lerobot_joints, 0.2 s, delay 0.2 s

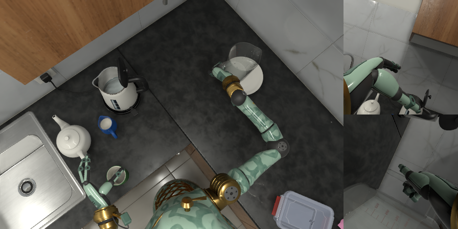R joints 116 99 66 102 -136 -35 -27, 433 -512 220, 42 -78 -45, 87 49 -4, 0, tips 55 80 67, 19 38 52, 4 39 47. L joints 170 51 67 143 65 60 -19, 347 54 456, 57 -76 -32, -82 -51 -26, 81, tips 13 10 103, 18 -89 104, 3 -89 105. Torso joints 725. Camera 203 -71 1191, 19 -14 -97, -61 -79 0
{"right_j1.pos": 116.0, "right_j2.pos": 98.7, "right_j3.pos": 66.0, "right_j4.pos": 101.8, "right_j5.pos": -136.4, "right_j6.pos": -34.8, "right_j7.pos": -27.5, "right_grip.pos": 0, "right_thumb_x.pos": 54.9, "right_thumb_y.pos": 80.4, "right_thumb_z.pos": 66.6, "right_index_x.pos": 18.6, "right_index_y.pos": 37.5, "right_index_z.pos": 52.1, "right_middle_x.pos": 3.9, "right_middle_y.pos": 38.7, "right_middle_z.pos": 46.8, "left_j1.pos": 170.3, "left_j2.pos": 50.8, "left_j3.pos": 66.8, "left_j4.pos": 143.2, "left_j5.pos": 64.7, "left_j6.pos": 59.6, "left_j7.pos": -18.8, "left_grip.pos": 100, "left_thumb_x.pos": 12.7, "left_thumb_y.pos": 10.3, "left_thumb_z.pos": 103.3, "left_index_x.pos": 17.8, "left_index_y.pos": -89.0, "left_index_z.pos": 104.3, "left_middle_x.pos": 3.4, "left_middle_y.pos": -89.5, "left_middle_z.pos": 105.3, "t1.pos": 725.2}

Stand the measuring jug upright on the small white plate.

{"right_j1.pos": 114.9, "right_j2.pos": 96.8, "right_j3.pos": 64.1, "right_j4.pos": 86.7, "right_j5.pos": -133.5, "right_j6.pos": -26.6, "right_j7.pos": -33.0, "right_grip.pos": 0, "right_thumb_x.pos": 54.2, "right_thumb_y.pos": 80.3, "right_thumb_z.pos": 67.5, "right_index_x.pos": 18.9, "right_index_y.pos": 39.0, "right_index_z.pos": 47.5, "right_middle_x.pos": 4.1, "right_middle_y.pos": 41.9, "right_middle_z.pos": 43.9, "left_j1.pos": 170.4, "left_j2.pos": 51.0, "left_j3.pos": 66.7, "left_j4.pos": 143.3, "left_j5.pos": 64.7, "left_j6.pos": 59.6, "left_j7.pos": -19.0, "left_grip.pos": 100, "left_thumb_x.pos": 12.7, "left_thumb_y.pos": 10.3, "left_thumb_z.pos": 103.3, "left_index_x.pos": 17.8, "left_index_y.pos": -89.0, "left_index_z.pos": 104.3, "left_middle_x.pos": 3.4, "left_middle_y.pos": -89.5, "left_middle_z.pos": 105.3, "t1.pos": 725.3}
